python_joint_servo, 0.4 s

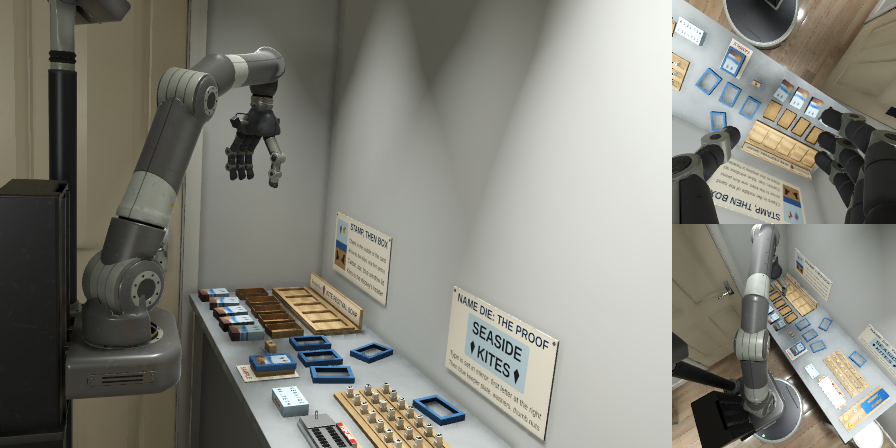R joints -38 19 20 66 -44 118 -106, 388 436 461, -3 4 -100, -54 84 4, 96, tips 0 -66 176, 30 53 178, 0 53 178, -30 53 178. Torso joints 772. Base. Camera 57 -1235 658, 31 93 -18, 95 -31 7
arm.servo_j([-0.661, 0.325, 0.349, 1.148, -0.762, 2.058, -1.847])
arm.gripper.move(0.096)
arm.move_thumb(0.000, -0.066, 0.176)
arm.move_index(0.030, 0.053, 0.178)
arm.move_middle(0.000, 0.053, 0.178)
arm.move_ring(-0.030, 0.053, 0.178)
torso.move(0.772)
base.move(0.000, 0.000, 0.000)

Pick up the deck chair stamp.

arm.servo_j([-0.543, 0.272, 0.386, 1.368, -0.618, 1.835, -2.125])
arm.gripper.move(0.063)
arm.move_thumb(0.000, -0.050, 0.176)
arm.move_index(0.030, 0.034, 0.178)
arm.move_middle(0.000, 0.034, 0.178)
arm.move_ring(-0.030, 0.034, 0.178)
